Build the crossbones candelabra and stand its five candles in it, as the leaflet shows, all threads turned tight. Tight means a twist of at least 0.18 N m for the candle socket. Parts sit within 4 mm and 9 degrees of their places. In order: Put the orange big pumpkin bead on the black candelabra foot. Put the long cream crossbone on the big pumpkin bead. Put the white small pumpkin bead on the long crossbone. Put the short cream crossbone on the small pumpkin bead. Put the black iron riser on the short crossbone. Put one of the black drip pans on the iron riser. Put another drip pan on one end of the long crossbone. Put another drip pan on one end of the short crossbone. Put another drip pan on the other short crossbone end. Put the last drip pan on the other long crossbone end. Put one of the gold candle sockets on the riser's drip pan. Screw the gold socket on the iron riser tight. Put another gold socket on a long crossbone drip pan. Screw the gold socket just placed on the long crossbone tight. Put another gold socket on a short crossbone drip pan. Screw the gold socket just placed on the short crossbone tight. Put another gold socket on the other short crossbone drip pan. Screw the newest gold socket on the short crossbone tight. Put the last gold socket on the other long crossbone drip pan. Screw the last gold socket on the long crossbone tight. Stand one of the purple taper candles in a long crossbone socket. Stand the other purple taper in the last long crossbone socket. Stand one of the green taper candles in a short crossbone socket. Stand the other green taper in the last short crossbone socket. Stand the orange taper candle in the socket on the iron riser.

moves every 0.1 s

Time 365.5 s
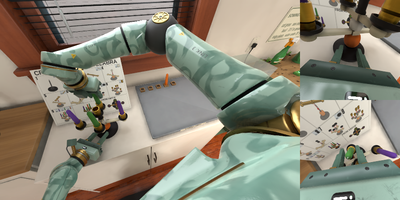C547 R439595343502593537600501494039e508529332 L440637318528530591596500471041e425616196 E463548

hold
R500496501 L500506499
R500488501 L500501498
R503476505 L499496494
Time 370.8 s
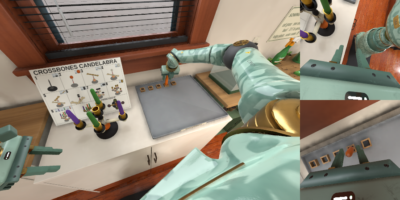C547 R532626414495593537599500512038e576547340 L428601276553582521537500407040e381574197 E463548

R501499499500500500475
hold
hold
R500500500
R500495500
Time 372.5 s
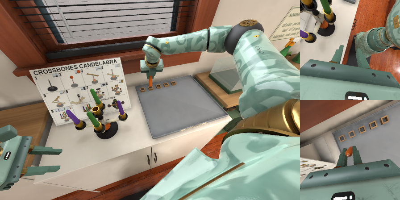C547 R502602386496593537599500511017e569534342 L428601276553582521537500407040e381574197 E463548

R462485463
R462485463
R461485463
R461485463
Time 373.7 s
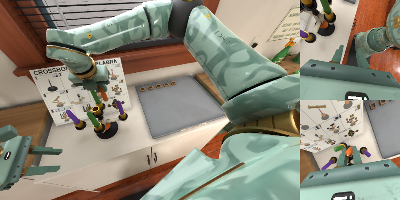C547 R449582337496593537599499512017e520520335 L428601276553582521537500407040e381574197 E463548

R481491480
R490495489
R495497495 L501500500
R498499498
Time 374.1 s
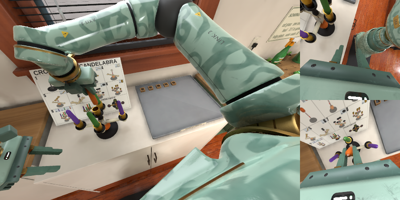C547 R443579331496593537599500512017e514518331 L428601276553582521537500407040e381574197 E463548

R499499499
hold
hold
hold
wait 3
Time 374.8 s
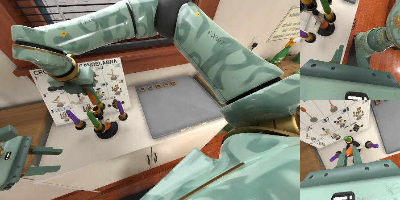C547 R442579331496593537599500512017e513518331 L428601276553582521537500407040e381574197 E463548

R502500495
R502501491
R502503489
R502505489
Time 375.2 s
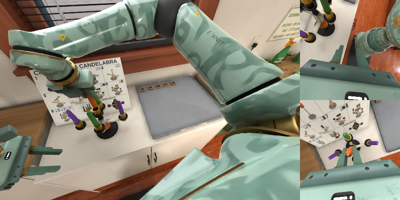C547 R443580328496593537599500512017e513518331 L428601276553582521537500407040e381574197 E463548

R501507493
R501509498
R501511499
R500512499
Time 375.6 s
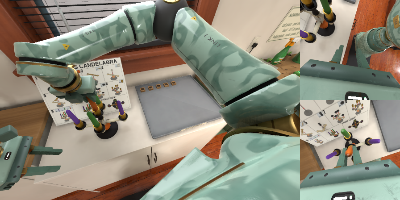C547 R443585326496593537599500512017e512520331 L428601276553582521537500407040e381574197 E463548

R500511500
R501509500
R501505499
hold
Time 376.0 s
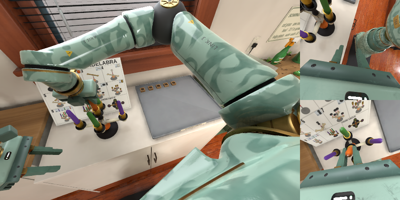C547 R443587326495593538599500512017e511522332 L428601276553582521537500407040e381574198 E463548

R500503500499500500500
hold
R501503501500500500513
hold
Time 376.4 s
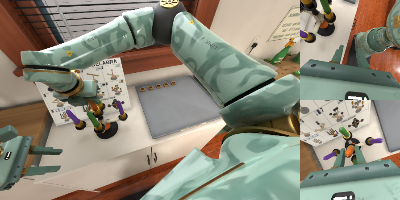C547 R443588327496593537599500512030e512522332 L428601276553582521537500407040e381574197 E463548

R500501500
hold
R500497499
R500491500
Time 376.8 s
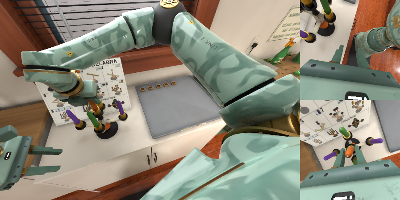C547 R443587326496593537599500512030e512522332 L428601276553582521537500407040e381574197 E463548

R500483500
R501470501e505486498
R503460504
R510466513
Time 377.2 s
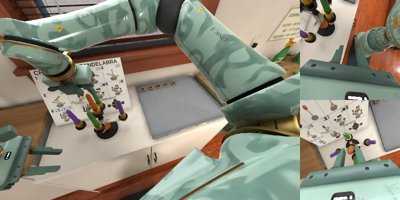C547 R444576327495593537599500512030e514516331 L428601276553582521537500407040e381574197 E463548

R518478523
R530489526
R541495521
R549498510
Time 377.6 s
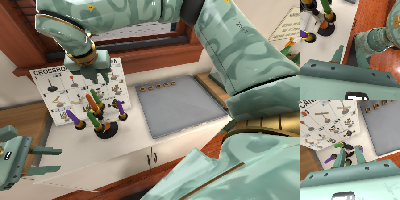C547 R459570337495593537599500512030e528512335 L428601276553582521537500407040e381574197 E463548

R551499500
R548500496
R541502496
R527507497
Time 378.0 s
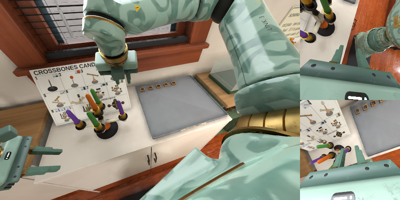C547 R476570336495593537599501512030e547512338 L428601276553582521537500407040e381574197 E463548

R513511498
R504508499
R501503499
hold
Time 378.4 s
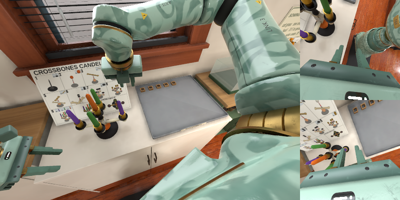C547 R480573336495593537599500512030e550513339 L428601276553582521537500407040e381574197 E463548

hold
hold
hold
hold
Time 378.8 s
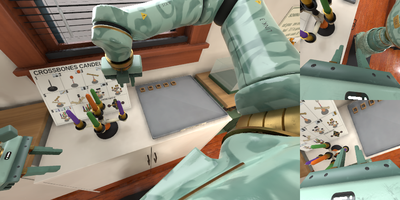C547 R480573336496593537599500512030e550513339 L428601276553582521537500407040e381574197 E463548

hold
hold
hold
hold
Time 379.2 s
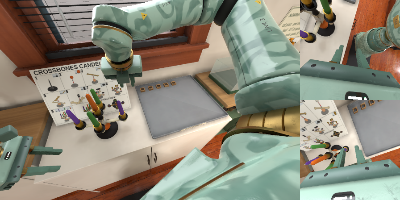C547 R480573336496593537599500512030e550513339 L428601276553582521537500407040e381574197 E463548

done
